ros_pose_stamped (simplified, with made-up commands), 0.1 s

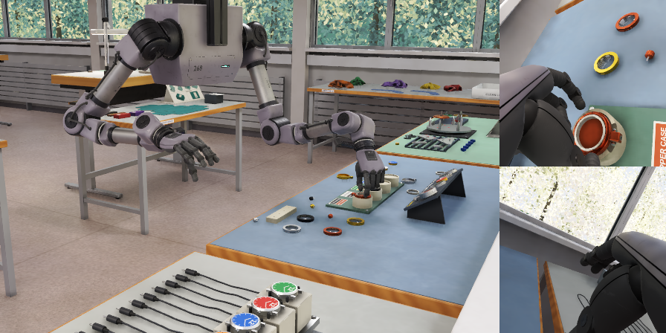R 363 -300 190, 61 13 -78, 79 -16 59, 96, tips 15 -12 123, 26 105 124, 5 106 125, -16 106 122, -40 102 103. L 549 215 49, 0 0 -100, -79 61 0, 35, tips 15 -12 112, 24 -81 114, 5 -44 74, -11 -40 66, -27 -38 59. Base. Camera 1444 -1272 563, -66 71 -24, 73 68 1
right_pose: {position: {x: 0.3634, y: -0.3002, z: 0.1900}, orientation: {x: 0.704, y: 0.629, z: 0.286, w: 0.163}}
right_gripper: {position: 0.0960}
right_thumb: {thumb_x: 0.0150, thumb_y: -0.0121, thumb_z: 0.1231}
right_index: {index_x: 0.0259, index_y: 0.1054, index_z: 0.1244}
right_middle: {middle_x: 0.0050, middle_y: 0.1063, middle_z: 0.1253}
right_ring: {ring_x: -0.0161, ring_y: 0.1062, ring_z: 0.1217}
right_little: {little_x: -0.0397, little_y: 0.1020, little_z: 0.1032}
left_pose: {position: {x: 0.5487, y: 0.2146, z: 0.0493}, orientation: {x: 0.442, y: -0.897, z: -0.002, w: 0.001}}
left_gripper: {position: 0.0353}
left_thumb: {thumb_x: 0.0147, thumb_y: -0.0122, thumb_z: 0.1123}
left_index: {index_x: 0.0239, index_y: -0.0812, index_z: 0.1141}
left_middle: {middle_x: 0.0050, middle_y: -0.0438, middle_z: 0.0739}
left_ring: {ring_x: -0.0113, ring_y: -0.0399, ring_z: 0.0657}
left_little: {little_x: -0.0271, little_y: -0.0376, little_z: 0.0589}
base: {forward: 0.0000, left: 0.0000, turn_left: 0.000}

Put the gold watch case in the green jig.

left_pose: {position: {x: 0.5457, y: 0.2173, z: 0.0563}, orientation: {x: 0.450, y: -0.893, z: -0.002, w: 0.001}}
left_gripper: {position: 0.0352}
left_thumb: {thumb_x: 0.0148, thumb_y: -0.0121, thumb_z: 0.1133}
left_index: {index_x: 0.0236, index_y: -0.0814, index_z: 0.1143}
left_middle: {middle_x: 0.0050, middle_y: -0.0438, middle_z: 0.0741}
left_ring: {ring_x: -0.0116, ring_y: -0.0407, ring_z: 0.0652}
left_little: {little_x: -0.0275, little_y: -0.0381, little_z: 0.0585}
